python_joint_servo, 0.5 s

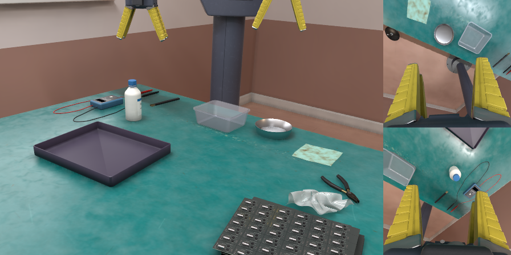R joints 73 54 -67 103 127 -127 103, 573 -352 1029, 0 0 -100, -19 -98 0, 110. L joints 86 20 -78 86 130 -125 98, 640 69 1076, 0 0 -100, -19 -98 0, 110. Camera 1799 -234 1217, -93 4 -37, 3 100 2
right.servo_j([1.276, 0.934, -1.164, 1.802, 2.222, -2.213, 1.799])
right.gripper.move(0.110)
left.servo_j([1.507, 0.354, -1.360, 1.498, 2.263, -2.185, 1.704])
left.gripper.move(0.110)

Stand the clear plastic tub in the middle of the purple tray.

right.servo_j([1.259, 0.886, -1.196, 1.861, 2.098, -2.160, 1.940])
right.gripper.move(0.080)
left.servo_j([1.507, 0.435, -1.363, 1.559, 2.273, -2.179, 1.682])
